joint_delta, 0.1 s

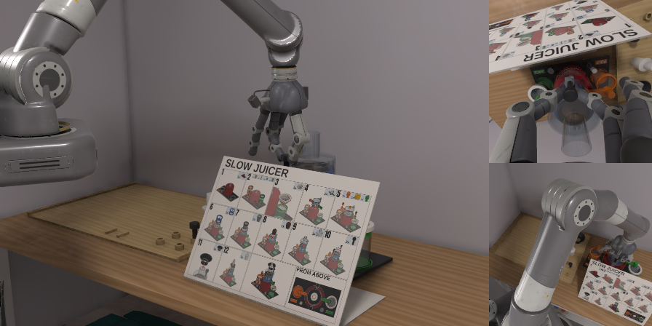R joints -28 34 -27 102 8 54 -131, 614 78 276, 4 3 -100, -28 96 2, 21, tips 0 -24 176, 30 96 176, 0 21 178, -30 96 176. Torso joints 978. Base. Camera 63 -1300 595, 30 93 -22, 95 -31 -2

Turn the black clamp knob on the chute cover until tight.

R525493532501480491416503t500497500i500500500m500503500r500500500 B500500500
